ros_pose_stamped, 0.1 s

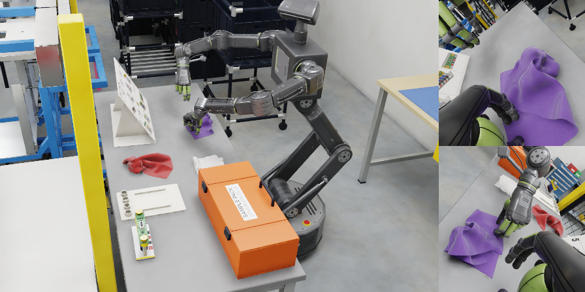R 551 -109 112, 1 4 -100, 17 98 4, 37, tips 15 21 124, 24 73 125, 7 72 125, -10 40 66, -22 39 59. L 542 68 14, 0 -1 -100, -22 98 -1, 23, tips 16 -30 123, 23 -67 124, 6 -69 124, -10 -40 64, -21 -39 58. Base. Camera 965 2027 1257, -22 -80 -55, -97 25 3
right_pose: {position: {x: 0.5506, y: -0.1088, z: 0.1120}, orientation: {x: 0.087, y: 0.996, z: 0.019, w: 0.003}}
right_gripper: {position: 0.0370}
right_thumb: {thumb_x: 0.0148, thumb_y: 0.0207, thumb_z: 0.1240}
right_index: {index_x: 0.0237, index_y: 0.0731, index_z: 0.1251}
right_middle: {middle_x: 0.0067, middle_y: 0.0724, middle_z: 0.1249}
right_ring: {ring_x: -0.0097, ring_y: 0.0401, ring_z: 0.0657}
right_little: {little_x: -0.0216, little_y: 0.0393, little_z: 0.0592}
left_pose: {position: {x: 0.5417, y: 0.0676, z: 0.0137}, orientation: {x: -0.109, y: 0.994, z: -0.003, w: 0.002}}
left_gripper: {position: 0.0225}
left_thumb: {thumb_x: 0.0157, thumb_y: -0.0302, thumb_z: 0.1225}
left_index: {index_x: 0.0233, index_y: -0.0669, index_z: 0.1240}
left_middle: {middle_x: 0.0062, middle_y: -0.0686, middle_z: 0.1238}
left_ring: {ring_x: -0.0101, ring_y: -0.0402, ring_z: 0.0637}
left_little: {little_x: -0.0212, little_y: -0.0394, little_z: 0.0576}
base: {forward: 0.0000, left: 0.0000, turn_left: 0.000}

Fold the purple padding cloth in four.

right_pose: {position: {x: 0.5508, y: -0.1086, z: 0.1120}, orientation: {x: 0.087, y: 0.996, z: 0.019, w: 0.003}}
right_gripper: {position: 0.0372}
right_thumb: {thumb_x: 0.0150, thumb_y: 0.0206, thumb_z: 0.1239}
right_index: {index_x: 0.0238, index_y: 0.0732, index_z: 0.1251}
right_middle: {middle_x: 0.0066, middle_y: 0.0725, middle_z: 0.1248}
right_ring: {ring_x: -0.0098, ring_y: 0.0399, ring_z: 0.0662}
right_little: {little_x: -0.0214, little_y: 0.0393, little_z: 0.0592}
left_pose: {position: {x: 0.5418, y: 0.0679, z: 0.0132}, orientation: {x: -0.109, y: 0.994, z: -0.003, w: 0.001}}
left_gripper: {position: 0.0408}
left_thumb: {thumb_x: 0.0155, thumb_y: -0.0202, thumb_z: 0.1242}
left_index: {index_x: 0.0242, index_y: -0.0779, index_z: 0.1256}
left_middle: {middle_x: 0.0062, middle_y: -0.0740, middle_z: 0.1252}
left_ring: {ring_x: -0.0102, ring_y: -0.0404, ring_z: 0.0650}
left_little: {little_x: -0.0210, little_y: -0.0392, little_z: 0.0592}
base: {forward: 0.0000, left: 0.0002, turn_left: 0.000}
